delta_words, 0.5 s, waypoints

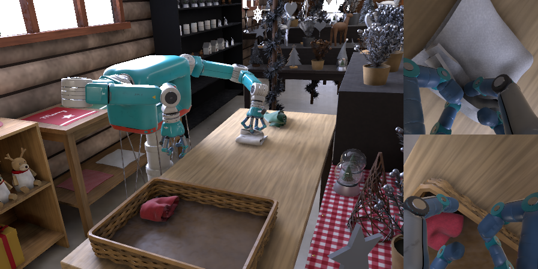R -127 491 1093, 1 100 -1, 87 -1 -49, 37, tips 0 -27 120, 19 0 91, 0 23 124, -19 0 91. L 212 612 1562, -21 91 -35, -44 -41 -80, 1, tips 0 -1 114, 19 0 91, 0 -15 123, -19 0 91. Base. Camera 1445, -2 36 93, 100 7 0

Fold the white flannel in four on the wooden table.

R left 1 away 1 tipright 1t500500500i500500500m500500500r500500500 L right 0 open 22t500510503i500500500m500487500r500500500 B500500500
